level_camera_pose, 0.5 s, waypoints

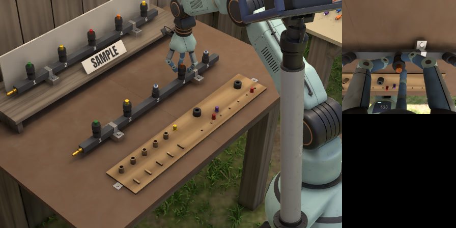R 60 1215 1668, -1 100 0, 95 1 32, 31, tips 0 -23 146, 22 1 144, -14 21 145. Base. Camera 2109, 1 65 76, 100 -2 0
R515804667499600500595501532031t500500500i500500500m500500500 B500500500

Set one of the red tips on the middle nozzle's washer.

R516795666499600500594501535032t500499501i500507502m495495501
